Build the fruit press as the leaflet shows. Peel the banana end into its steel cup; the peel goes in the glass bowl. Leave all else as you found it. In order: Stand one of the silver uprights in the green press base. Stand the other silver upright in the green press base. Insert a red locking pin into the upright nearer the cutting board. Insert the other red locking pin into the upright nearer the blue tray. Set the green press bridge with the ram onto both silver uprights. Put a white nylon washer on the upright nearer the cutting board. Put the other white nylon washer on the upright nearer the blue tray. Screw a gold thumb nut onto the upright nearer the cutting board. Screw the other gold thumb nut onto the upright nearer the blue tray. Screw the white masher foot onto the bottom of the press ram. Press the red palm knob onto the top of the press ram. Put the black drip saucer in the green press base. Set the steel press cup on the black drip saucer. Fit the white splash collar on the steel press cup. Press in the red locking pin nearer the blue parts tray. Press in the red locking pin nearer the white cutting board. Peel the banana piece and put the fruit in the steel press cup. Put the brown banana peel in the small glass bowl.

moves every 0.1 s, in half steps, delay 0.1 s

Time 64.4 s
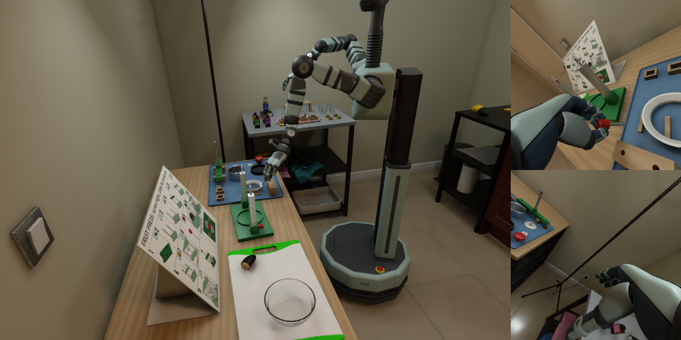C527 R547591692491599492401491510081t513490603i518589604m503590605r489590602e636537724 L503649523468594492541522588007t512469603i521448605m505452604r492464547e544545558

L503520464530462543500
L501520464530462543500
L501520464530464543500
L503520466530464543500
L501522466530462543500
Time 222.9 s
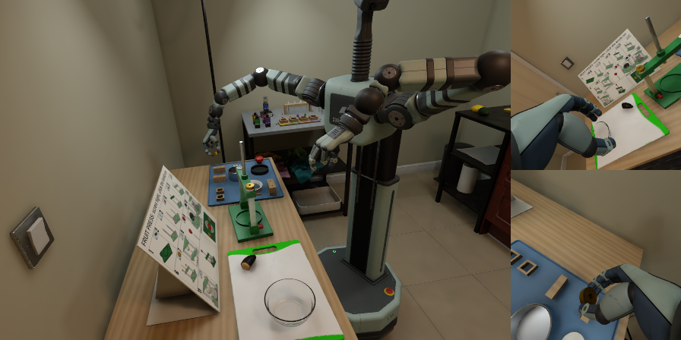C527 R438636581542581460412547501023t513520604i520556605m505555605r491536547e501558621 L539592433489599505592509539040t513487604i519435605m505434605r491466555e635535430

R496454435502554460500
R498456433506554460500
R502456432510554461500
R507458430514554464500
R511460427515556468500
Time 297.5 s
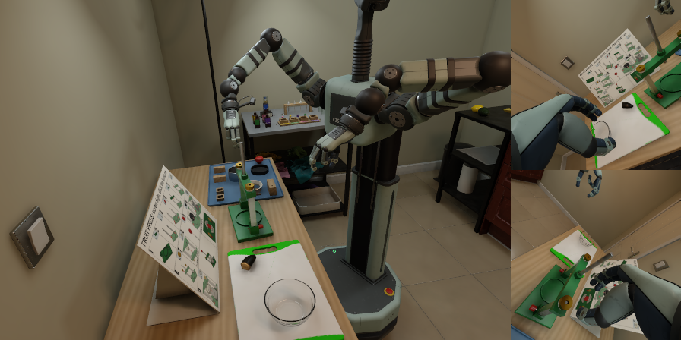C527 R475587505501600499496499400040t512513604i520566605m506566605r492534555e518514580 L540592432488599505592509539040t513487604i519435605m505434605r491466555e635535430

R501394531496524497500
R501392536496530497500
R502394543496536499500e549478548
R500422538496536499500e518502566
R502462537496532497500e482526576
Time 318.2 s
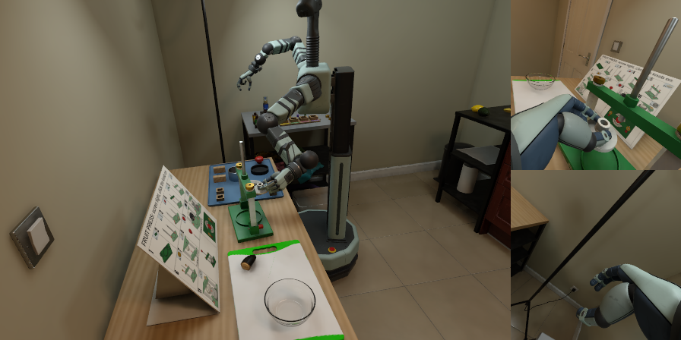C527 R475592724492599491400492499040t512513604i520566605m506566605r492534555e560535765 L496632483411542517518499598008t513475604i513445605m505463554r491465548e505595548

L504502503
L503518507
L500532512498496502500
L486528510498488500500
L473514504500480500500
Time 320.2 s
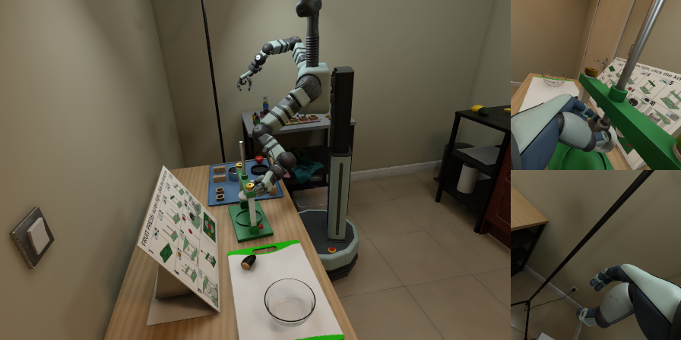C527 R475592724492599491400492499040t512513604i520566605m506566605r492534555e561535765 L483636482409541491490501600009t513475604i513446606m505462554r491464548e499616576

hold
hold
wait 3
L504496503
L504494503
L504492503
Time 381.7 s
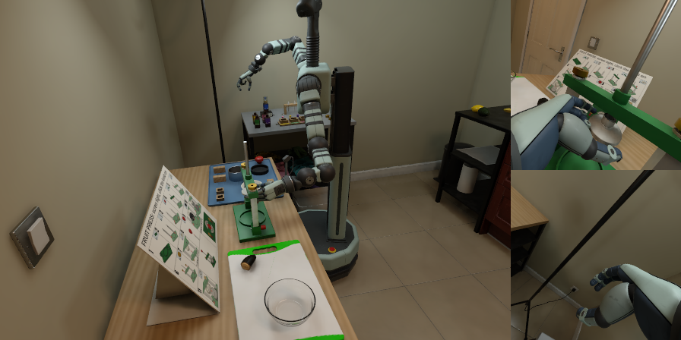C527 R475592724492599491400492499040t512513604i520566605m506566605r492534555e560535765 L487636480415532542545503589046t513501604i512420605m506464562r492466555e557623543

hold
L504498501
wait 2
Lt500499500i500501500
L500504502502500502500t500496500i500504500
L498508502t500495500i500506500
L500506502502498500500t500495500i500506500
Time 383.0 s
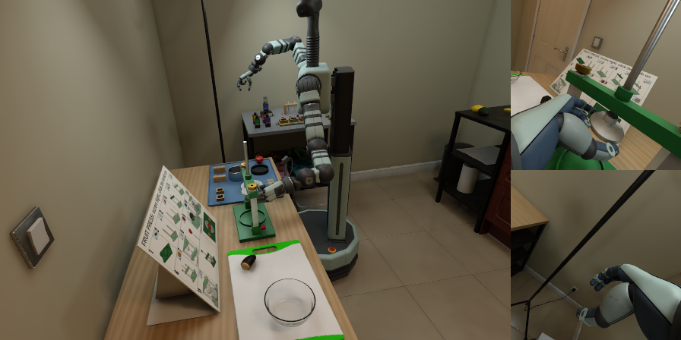C527 R475592723492599491400492499040t512513604i520566605m506566605r492534555e560535765 L487637480412534534537502593036t512495604i512428605m506464562r492466555e556629548

L504492511493450477500t501483499i501519498m500500497
L502490512496440475500i501517498r500500497
L500486512497436477500t503482498i502518497m500500497e450550606
L500484514498442490500t503482497i503517497m500500497r500500498e442536602
L500484512498448500500t504483497i503517496r500500498e443524595
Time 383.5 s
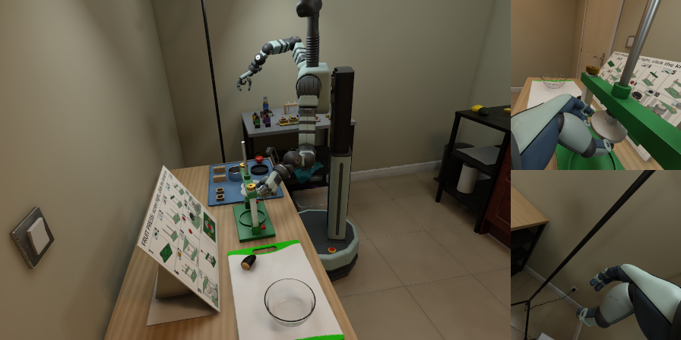C527 R475592723492599491400492499040t512513604i520566605m506566605r492534555e560535765 L487638481415551488487502599021t509485604i512438605m506464558r492466552e545643573

L500486512495450505500m500500497r500500498e445512585
L500486512492450513500r500500498e437502579
L500488514489448519500m500500498r500500498e426490574
L498488514485442522500t505487498i502517497m500500498r500499498e421480567
L496490514480434523500e419468556
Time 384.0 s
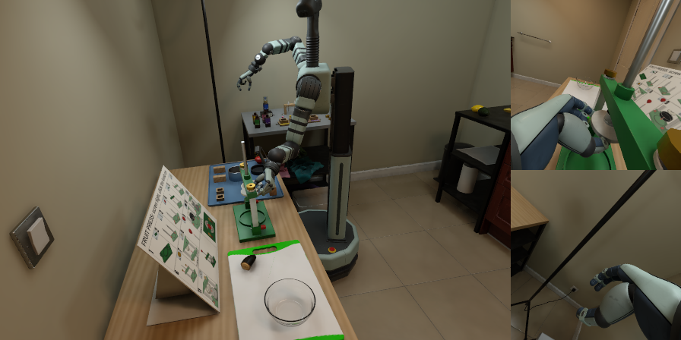C527 R475592723492599491400492499040t512513604i520566605m506566605r492534555e561536765 L487638482423539449445501583012t508478603i512442604m506464554r492466549e529643594

L496488512481446515500t505489498i502515497m500499499r500499498e436470535
Lt505489498i502515496m500499499
L500486502494492501500t505490498i503515496r500499499
hold
Lt504491498i502514496
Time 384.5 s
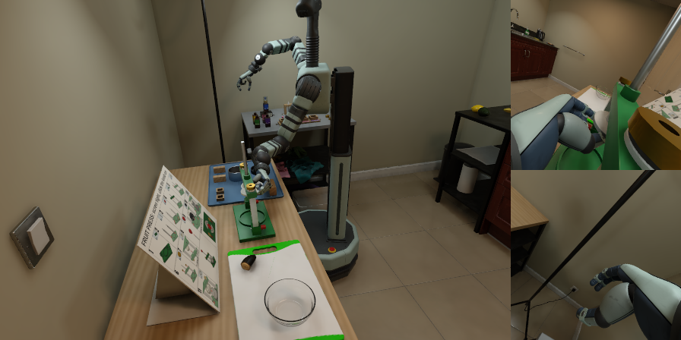C527 R475592723492599491400492499040t512513604i520566605m506566605r492534555e561535765 L487638483436529429426501567003t510471602i513448604m506463553r492464547e521640599

L501496504500500500500t504491498r500499500
Li502514496
Lt504492498
Lt503494498i502509497
hold
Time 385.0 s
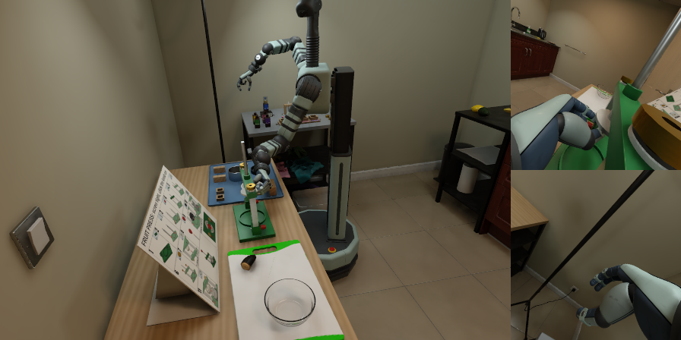C527 R475592724492599491400492499040t512513604i520566605m506566605r492534555e561535765 L487638484436529429426499567000t512465601i514455603m506463553r491464547e521639599

L502498500500500500500i501509497
Lt502494499i501510497
Lt502494498
Lt502493498i502510496
Lt502492497i502511495
L500490498496502497500t501497499i501505498m500500501r500501501
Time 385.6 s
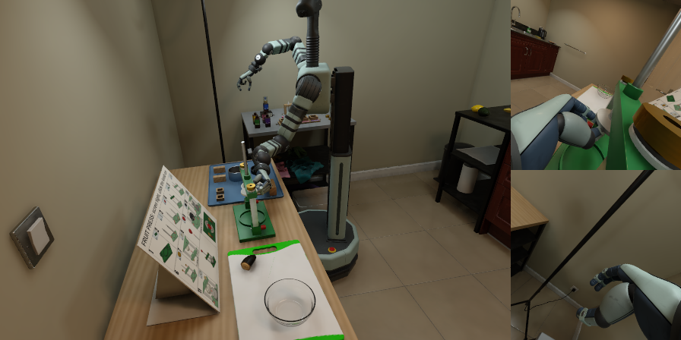C527 R475592724492599491400492499040t512513604i520566605m506566605r492534555e561535765 L487639484436529429426499567000t512464601i514457603m506463553r491464547e521639599

L497482495494504497500t501514503i499487503m500500502r500501504
L497478493494504497500t501532503i498468503m500501506r500502506
Lt501536503i498465502m500501508
L503480496498506498500t503532499i501469498r500501504
L502484500503510496500t506522497i502483497m500500504r500501503
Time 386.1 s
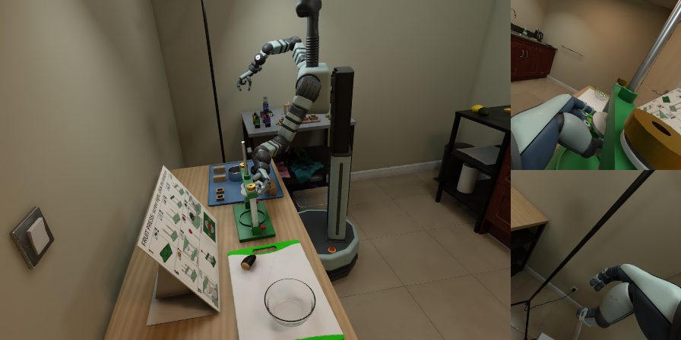C527 R475592724492599491400492499040t512513604i520566605m506566605r492534555e561535765 L486636483434529431428502570043t511499605i512421606m506464560r492466553e521640598

L507490497508526489500t503508498i501496499
L508492489513548482500t500498500i500503500r500500501
L510494485514558476500t499494502i500505501
L508496487512554477500t499495501e565516433
L506498489509550481500
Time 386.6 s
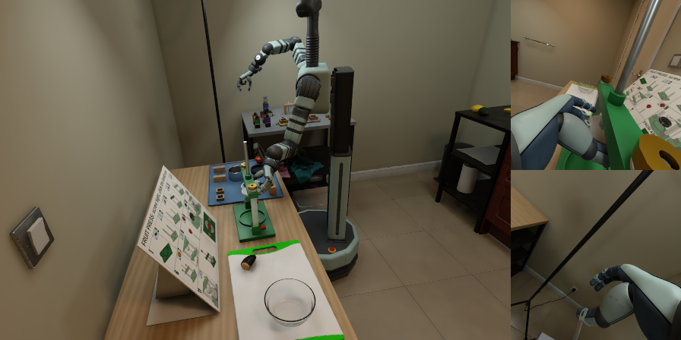C527 R475592724492599491400492499040t512513604i520566605m506566605r492534555e561535765 L487634482420546462459504591049t513503604i513419605m506464562r492466555e534644588

L503500490504548486500e522494433
L503500492501546494500t500499500e521488426
L503502492500544500500e535482418
L503502490500552510500e543472405
L504504488501562520500e555458391
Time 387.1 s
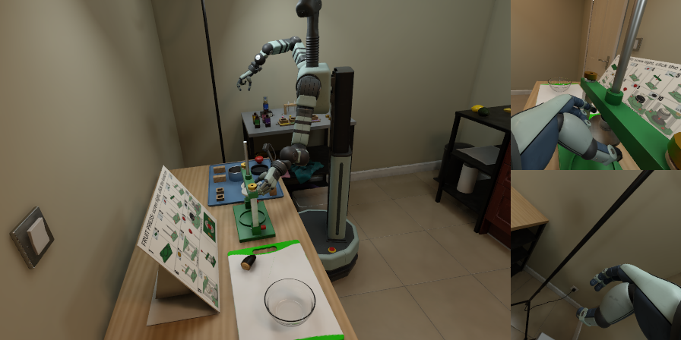C527 R475592724492599491400492499040t512513604i520566605m506566605r492534555e560535765 L487635481414551497499504600046t513501604i513420605m506464562r492466555e542640568

L503502490504562527500i499501500e563448390
L501500492506554525500e563440402
L499502494507548521500e557428407
L501500494506536515500
L503500496503518509500
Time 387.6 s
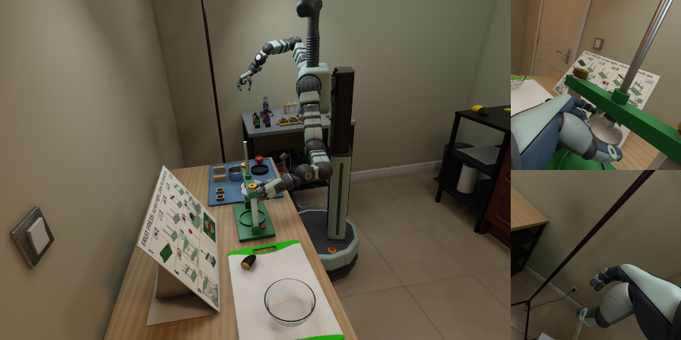C527 R475592724492599491400492499040t512513604i520566605m506566605r492534555e560535765 L487635480415532542545504589046t513501604i512421605m506464562r492466555e556624543

hold
hold
hold
hold
L504502503504500501500t499498500i500501500
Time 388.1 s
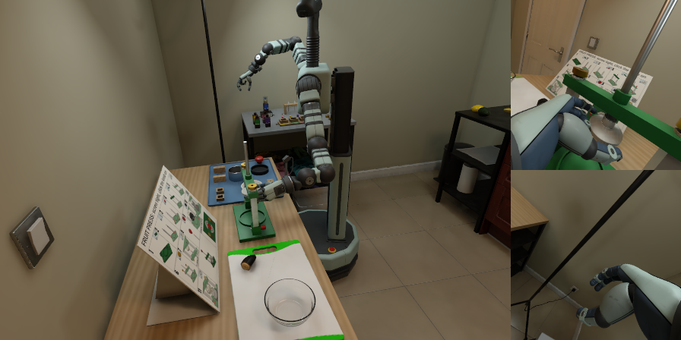C527 R475592724492599491400492499040t512513604i520566605m506566605r492534555e560535765 L487636480415532542545504589046t513501604i512421605m506464562r492466555e557623542

L504506503506498503500t499495500i500505500
L502504502t500495500
L502502502500498500500t500495500i500505500
L501498504498496498500t500495500i500505500
L503498505499492496500i500505500
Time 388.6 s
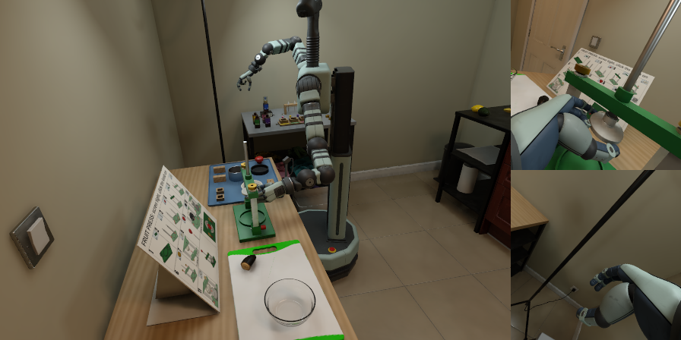C527 R475592724492599491400492499040t512513604i520566605m506566605r492534555e560535765 L487637480414531541543502590038t513496604i512426605m506464562r492466555e556625543

L503496507498476490500t500499500i500501500
L503494509495460481500t501494500i501508500m500500499r500500499
L502492512493448477500t501486500i501513500m500500497r500500497
L502490512494440473500t502483499i502517499
L502488512497436477500t502484499m500500497
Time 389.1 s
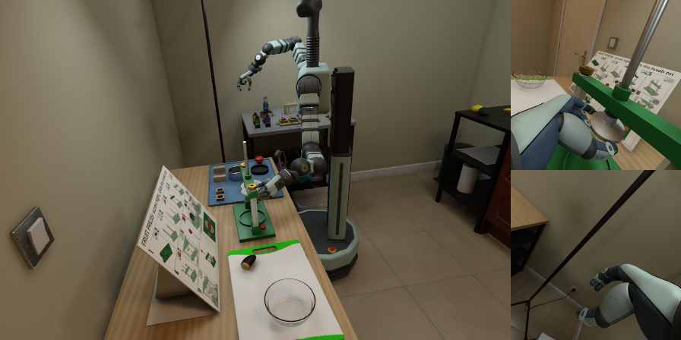C527 R475592724492599491400492499040t512513604i520566605m506566605r492534555e560535765 L487637480412547507509501600031t511491604i512432606m506464560r492466553e550639563

L502488512498442490500t503482498i501517497m500500497r500500498e453534598
L502488510498450500500t504482498i502518497r500500498e452522590
L503490509497454504500t505481498i502518497m500500497r500500498e465514572
L501490508494454511500t505482497r500500498e464508565
L501490508489452517500e443498568
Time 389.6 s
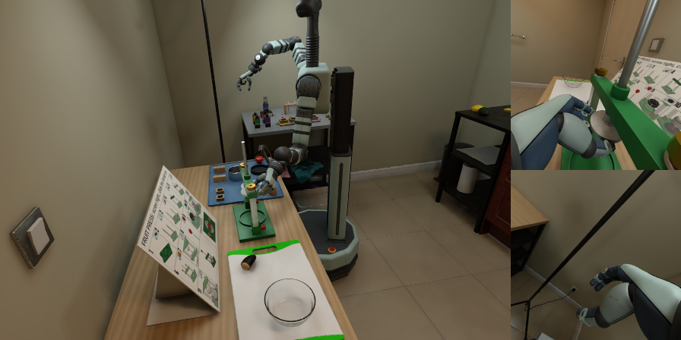C527 R475592724492599491400492499040t512513604i520566605m506566605r492534555e560535765 L487637482418548468464501593027t510489604i512434605m506464556r492466550e540645584

L500492510487446518500m500500498r500499498e419484569
L498492510483438520500e411472563
L496492512479438519500t505483497i503517496m500499498r500499498e422468547
L499488508484462510500t504485497i503516496e452478523
L502486502491484503500t504487498r500499499e479490505
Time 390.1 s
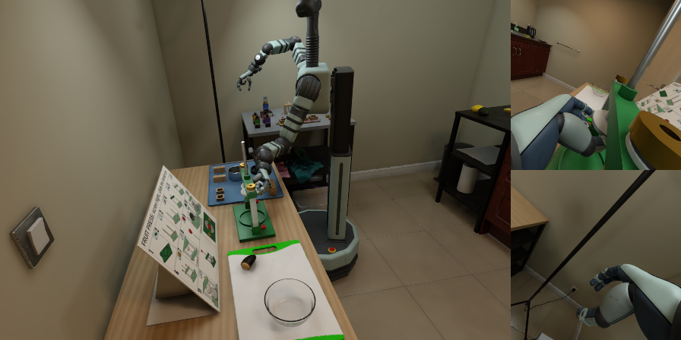C527 R474592724492599491400492499040t512513604i520566605m506566605r492534555e561535765 L486638483435530430427501569009t510475602i513444604m506463553r492465548e522640598

Lt504490498i502513497e492496497
Lt504492498
L503496505500500500500t504491498i502512497
Li502512497
Lt504491498i502512497
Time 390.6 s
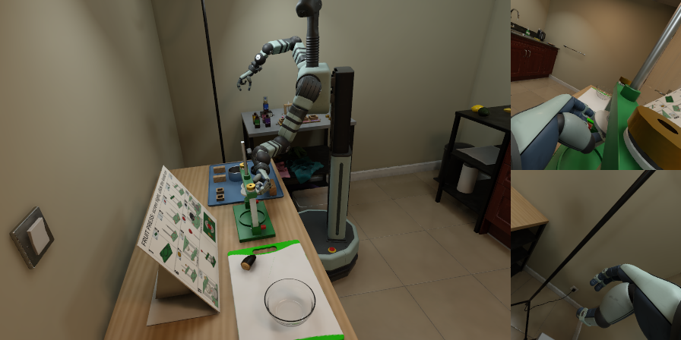C527 R475592723492599491400492499040t512513604i520566605m506566605r492534555e561535765 L487638483436530429426500567000t510469601i513450603m506463553r492464547e522640598

Li502511497
Lt503493499i502511497
hold
L498488500498502498500t503501501i501504499m500500501r500500501
L496484497496504497500t502518504i499486503m500501504r500501504
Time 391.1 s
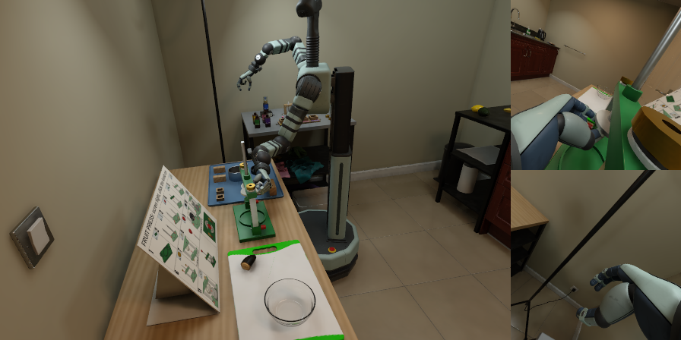C527 R475592724492599491400492499040t512513604i520566605m506566605r492534555e560535765 L487638483436530429426500567000t510466602i514452604m506463553r492464547e522640598

L496482497t502532503i499472502m500501508r500501504
Lt503533502i499470501m500500505r500502506
L502484498500506498500t505529499i501474498m500500503r500501505
L506488499503512494500t506519497i502484497m499500503
L509494493510532487500t502505499i501497499r500500502
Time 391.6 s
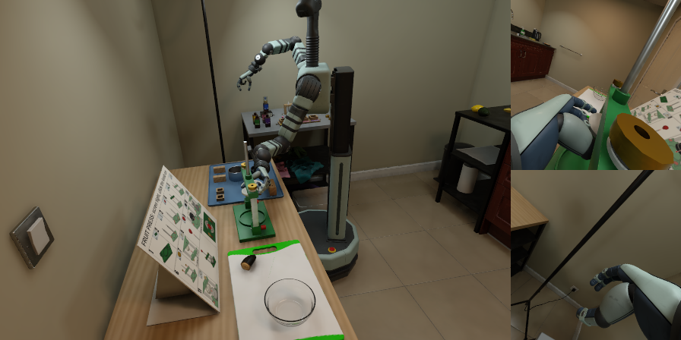C527 R475592724492599491400492499040t512513604i520566605m506566605r492534555e561535765 L486635484433531433430502571053t513505604i513416604m506464560r492466555e523640597

L510494487515552480500t500497500i500504501
L510494485514558476500t499494501
L508496489509552479500i500504501e562514437
L503498490507548481500
L503500490504546488500i500501500e520492436
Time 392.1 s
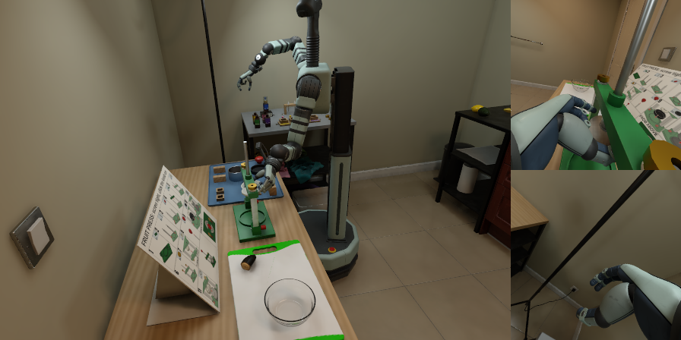C527 R475592724492599491400492499040t512513604i520566605m506566605r492534555e561535765 L487634482418551474472504596047t513502604i513420605m505464562r492466556e537644583

L503502492501544496500e518486432
L503502494500544502500e534484422
L503504490500550510500e542474409
L504504488501562520500e555458393
L502504490504562527500e563446392
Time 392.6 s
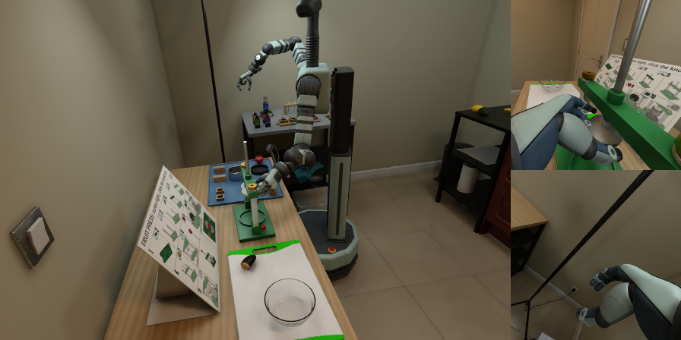C527 R475592724492599491400492499040t512513604i520566605m506566605r492534555e560535765 L487635480412547507510504599047t513502604i513421605m505464562r492466556e546638562

L501502492506556525500e564438400
L499502492507548523500e557426405
L501498496506534517500e537434427
L502498498503516509500
hold
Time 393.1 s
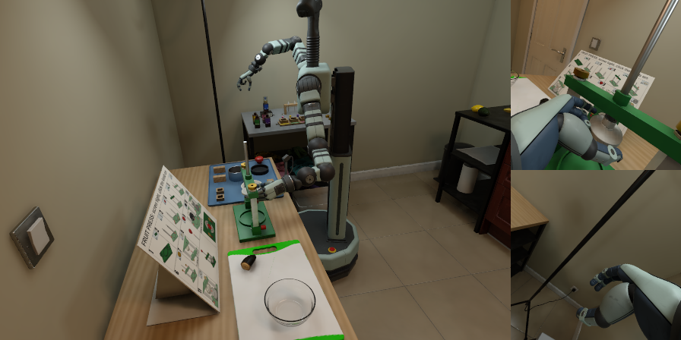C527 R475592723492599491400492499040t512513604i520566605m506566605r492534555e560535765 L487635480414531542545504589047t513502604i513421605m505464562r492466556e558623543

hold
hold
L504502501502500498500t500497500i500502500
L502506502t500491501i500508501m500500499r500500499
L502504502502500498500t500497500i500502500m501500500r500499500
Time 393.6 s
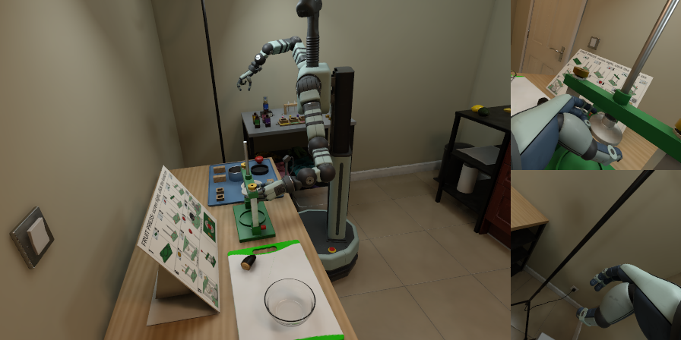C527 R475592724492599491400492499040t512513604i520566605m506566605r492534555e560535765 L487636480415531542545503589042t513499604i513423606m505464562r492466555e558623542

Lt499500500i500499500r500500501
Lt500503500m500500501r500500501
hold
Lt500501500
hold
Lt500499500i500501500
L500498502t500496500i500504500
L500498502500500502500
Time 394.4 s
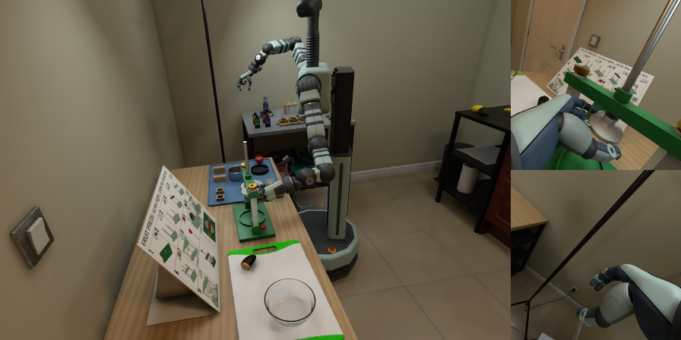C527 R475592724492599491400492499040t512513604i520566605m506566605r492534555e560535765 L487636480415531542545502589042t513499605i513423606m505464562r492466556e558623542

L502498502500498502500t500496500i500504500
Lt500497500i500504500
L502498502500496500500t500497500i500504500
L501498504500492500500i500503500r500500499
L503498507500474500500t500492500i500508500m500500498r500500498
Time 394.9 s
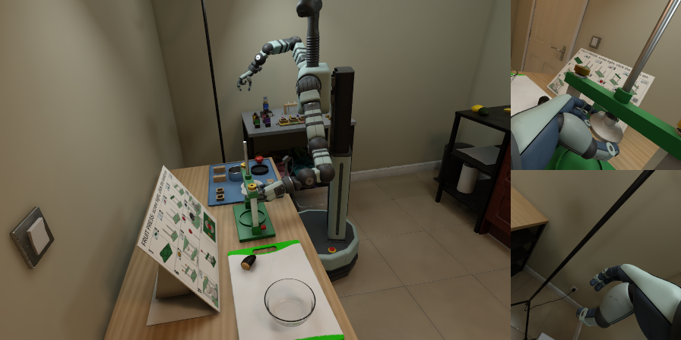C527 R475592724492599491400492499040t512513604i520566605m506566605r492534555e560535765 L487636480414531540543502590037t513495605i513427605m505464562r492466556e557626545

L505498509500456500500t501486499i501513499m500500497r500500497
L504496513500444500500i501513499
L504494513500444500500t501483499i501514499m500500497r500500498
L502494510500456500500r500500498
L503496507500470500500i501515499m500500497r500500498
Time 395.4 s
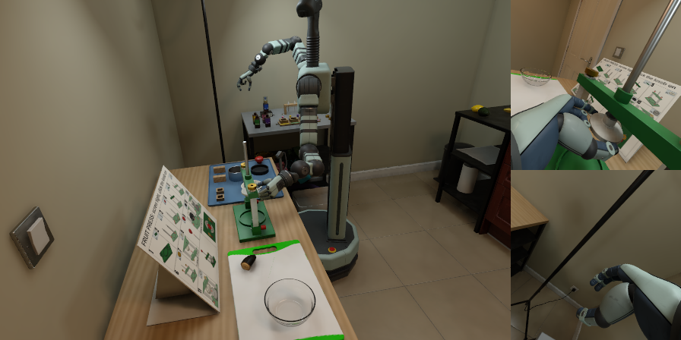C527 R475592724492599491400492499040t512513604i520566605m506566605r492534555e560535765 L487636481405531503503502600035t512494604i513428605m505464559r492466553e547642570

L501496504500478502500t502485499r500500498
L501496504500482502500
L502496502498482500500m500500497r500500498
L501496504498478500500
L499496506500466500500e462506563
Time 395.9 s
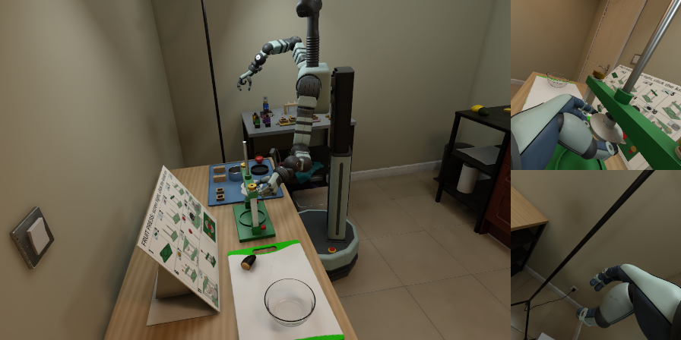C527 R475592724492599491400492499040t512513604i520566605m506566605r492534555e560535765 L487636481407531482482502598035t512494605i513429605m505464554r492466549e540645580

L499496508500452500500m500499499r500499498
L498496510500442500500
L498496512500442500500
L498498510500454498500
L499498506500468498500t503484499i501514499m500499499r500499499
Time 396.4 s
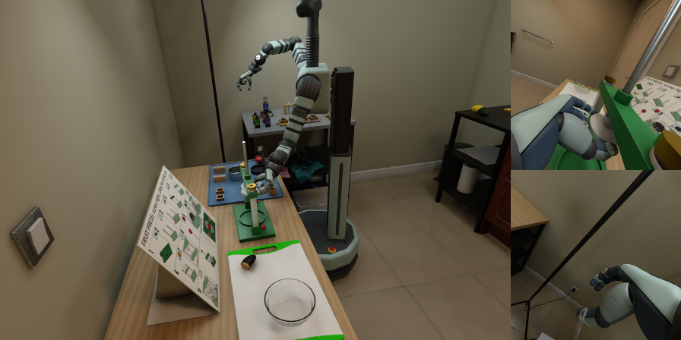C527 R475592724492599491400492499040t512513604i520566605m506566605r492534555e560535765 L487635483421530447445502583035t511494604i513429606m505463553r492465548e524641598

L499498504500478500500
L499498504500480500500
L498498502500480500500e475484506
L497496504500480500500
L500498502500488500500
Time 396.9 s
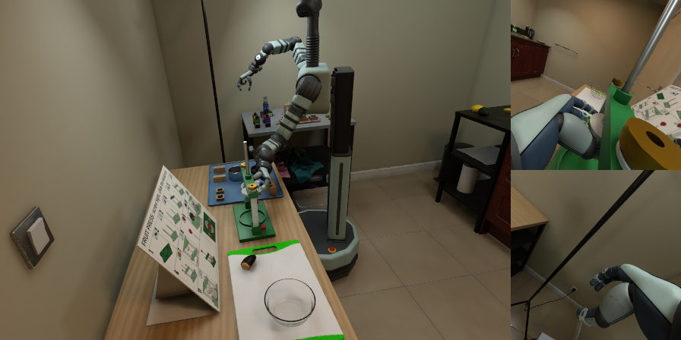C527 R475592724492599491400492499040t512513604i520566605m506566605r492534555e561535765 L486635483433531432429502571036t512494604i513429606m505462552r492464547e516637600

hold
hold
Lt503488499i501512499
Lt501495500i500505500
L500498500500502500500t500501500i500499500
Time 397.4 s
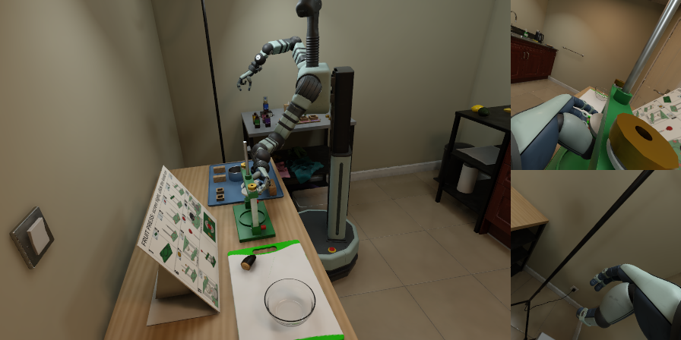C527 R475592724492599491400492499040t512513604i520566605m506566605r492534555e561535765 L486635483436531430427502568037t512494604i512428605m505462552r492464547e515636600

L502498500500504500500
L504500501500508500500t500501500
L508502501500514500500t500501500i500499500
L511500496500536502500t500503500i500498500
L512500490498556502500t500506500i500494500m500501502r500501502
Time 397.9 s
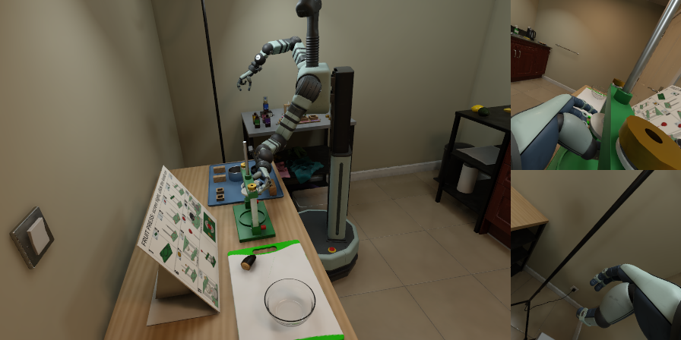C527 R475592724492599491400492499040t512513604i520566605m506566605r492534555e561535765 L486635483427530439437502577040t512496604i512425605m505462552r492464547e521640599

L512498486498564502500t501505500m500501506r500501504e616544429
L511500483500566502500m500502506r500501504e634530401
L508502485502568500500m500501506r500501505e623506381
L506504487502570500500m500500504r500501505e598480373
L502502488500570500500m500500503e575460368
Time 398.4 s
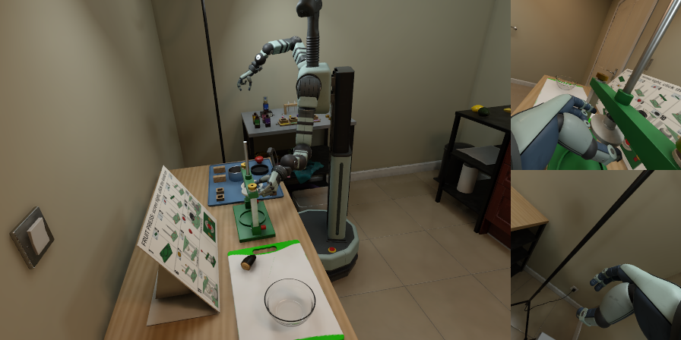C527 R475592724492599491400492499040t512513604i520566605m506566605r492534555e560535765 L488636481405531495495503600047t513501604i512420605m505464561r492466554e550644575

L500500488500570500500e561440366
L498500488500566502500m500500501r500500501e546422369
L498498490500560502500e539402374
L499496494500546500500e529410403
L502498498
